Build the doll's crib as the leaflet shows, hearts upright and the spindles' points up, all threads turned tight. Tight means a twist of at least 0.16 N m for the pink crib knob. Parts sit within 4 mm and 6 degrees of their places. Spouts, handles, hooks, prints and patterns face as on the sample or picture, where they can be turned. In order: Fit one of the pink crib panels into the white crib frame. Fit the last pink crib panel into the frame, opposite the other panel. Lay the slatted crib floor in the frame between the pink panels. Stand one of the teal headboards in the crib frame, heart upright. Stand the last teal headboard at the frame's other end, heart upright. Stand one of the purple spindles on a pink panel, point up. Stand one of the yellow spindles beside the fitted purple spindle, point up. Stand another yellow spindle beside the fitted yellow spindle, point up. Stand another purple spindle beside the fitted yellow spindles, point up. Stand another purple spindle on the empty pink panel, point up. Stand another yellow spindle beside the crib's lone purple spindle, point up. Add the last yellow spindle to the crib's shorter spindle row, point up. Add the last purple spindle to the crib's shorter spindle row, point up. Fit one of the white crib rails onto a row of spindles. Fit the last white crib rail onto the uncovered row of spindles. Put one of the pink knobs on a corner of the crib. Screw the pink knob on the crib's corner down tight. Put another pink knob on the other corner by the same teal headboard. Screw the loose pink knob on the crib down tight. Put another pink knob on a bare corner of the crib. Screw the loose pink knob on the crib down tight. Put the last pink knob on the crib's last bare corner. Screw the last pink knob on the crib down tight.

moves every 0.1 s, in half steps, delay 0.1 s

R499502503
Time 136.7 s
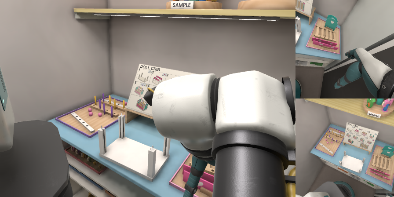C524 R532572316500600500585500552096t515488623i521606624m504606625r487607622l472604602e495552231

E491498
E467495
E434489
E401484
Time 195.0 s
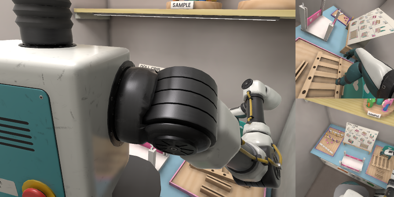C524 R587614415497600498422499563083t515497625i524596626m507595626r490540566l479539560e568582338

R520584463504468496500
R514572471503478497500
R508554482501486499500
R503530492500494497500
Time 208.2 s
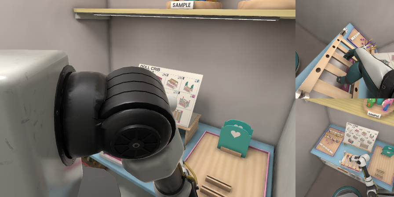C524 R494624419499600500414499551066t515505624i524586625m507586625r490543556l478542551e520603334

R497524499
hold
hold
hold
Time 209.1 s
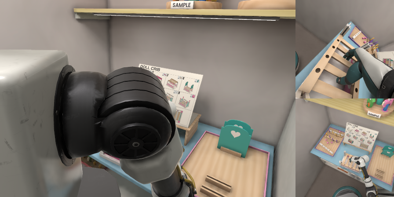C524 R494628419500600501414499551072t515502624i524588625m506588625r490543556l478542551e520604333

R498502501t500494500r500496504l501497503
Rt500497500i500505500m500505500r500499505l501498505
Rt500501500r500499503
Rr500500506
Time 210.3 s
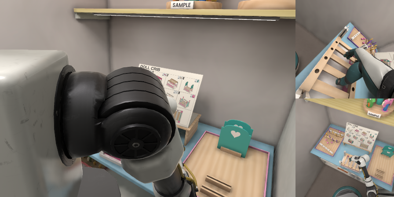C524 R494621419500600501414499552083t515498624i524596626m506596625r490540566l478540559e521602335

R498446501l501499501
R500468500
hold
R497498499
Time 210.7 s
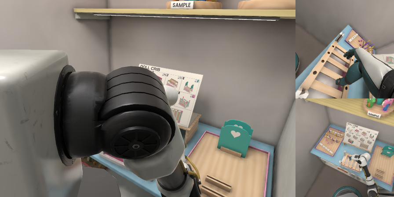C524 R494613419500600501414499552083t515498624i524596626m506596625r490540566l479539560e523600338

hold
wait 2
R512484504498508501500t500512500i500489500m500488500
R527468509497518499500
R545458517497528499500t500512500i500489500m500488500
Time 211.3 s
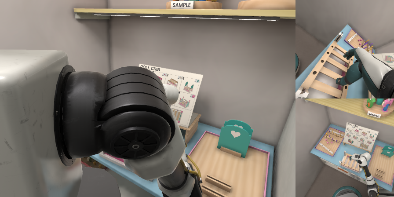C524 R497610420500600500417500556067t515506624i524588626m506587625r490540566l479539560e526599339

R555460522497534499500t500511500i500489500m500488500
R565462524497538499500t500511500i500489500m500488500
R568466526497540499500t500510500i500488500m500488500
R568470526497540499500t500509500i500487500m500489500
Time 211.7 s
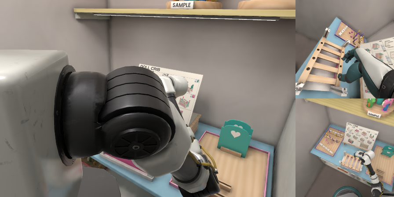C524 R509603424500600498433501574041t515518624i524575626m506573626r490540566l479539560e536592340

R570472527497540499500t500509500i500494500m500495500
R572476526498540501500t500508500i500494500m500495500
R574478525498538501500t500506499i499495499m500495499l500500499
R562484521498532501500t500503500i500498500m500498500l500500499
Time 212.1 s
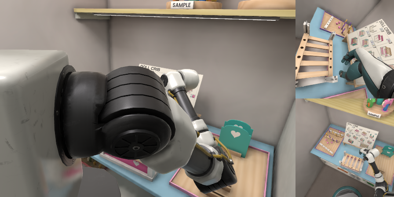C524 R523598430498600496455503589024t515527624i524566626m506566625r490540566l479539560e545586341

R544488515499524498500t501508498i499495498m500496498r500500499
R524496506499512498500t500500501i500501500m500501500r500500501l500500501
R507498502t500499500l500500501
R500500500500500500500r500500501
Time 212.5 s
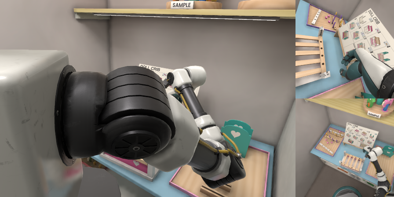C524 R529596432498600496465504594019t515530624i523564625m506564625r490540566l479539560e547583341

hold
R497502499t500499500
hold
hold
R497502497
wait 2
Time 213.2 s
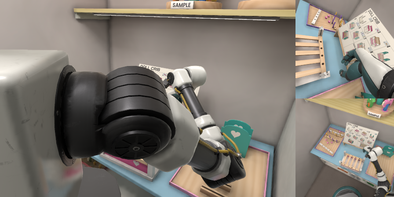C524 R529596432498600496465503594022t515528624i524565625m506565625r490540567l479539560e547583341

R497502499
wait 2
B503498495
B509491481
B516483465
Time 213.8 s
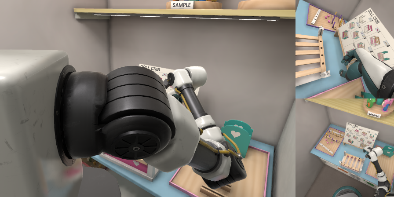C524 R532596431498600496467503594022t515528624i524565625m506565625r490540567l479539560e549583340

B520479456
B519481461
B511489478
hold
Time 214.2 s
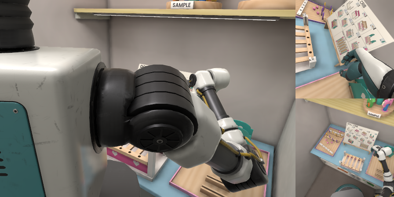C524 R554597431497600496477504597022t515528624i524565625m506565625r490540567l479539560e560583338

hold
hold
hold
hold
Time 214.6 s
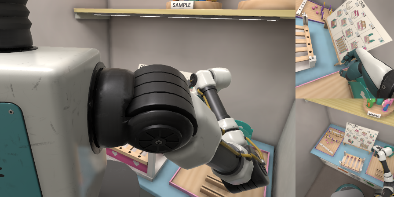C524 R553596430498600496477503597022t515528624i524565625m506565625r490540567l479539560e560583338

hold
hold
R520496503500510500500
R545494508500520500500
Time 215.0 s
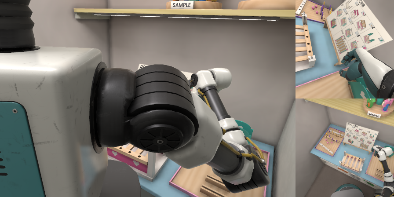C524 R554596430497600496479504598022t515528624i524565625m506565625r490540567l479539560e560583338

R574492511500532500500
R588492512500538500500
R596494510501542497500
R595500508501542497500
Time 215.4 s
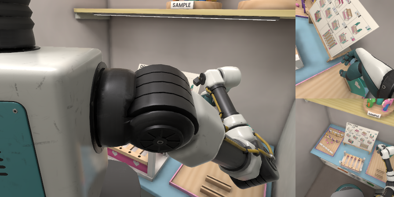C524 R570594433496600496502504600022t515528624i524565625m506565625r490540567l479539560e564578337

R595506504501544497500
R596510501503544496500
R594514498503542496500
R590516495502542495500
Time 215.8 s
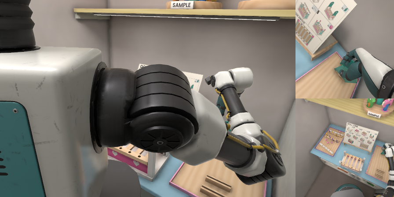C524 R589596433497600498531503595022t515528624i524565625m506565625r490540567l479539560e567575337

R583522494502540495500
R574530495502536495500
R554536494503526496500
R536534495501518497500
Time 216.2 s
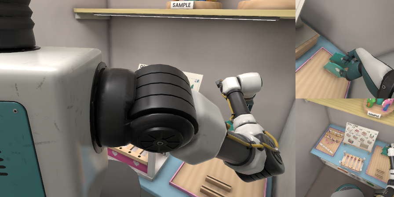C524 R604601432499600500553501585022t515528624i524565625m506565625r490540567l479539560e566576339

R516524496501510497500
hold
R497502499
hold
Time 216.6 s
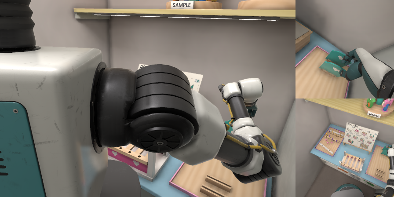C524 R607604432500600500557500582022t515528624i524565625m506565625r490540567l479539560e565577339

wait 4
R500498500
hold
hold
R497500499
hold
R497504499
R499516498
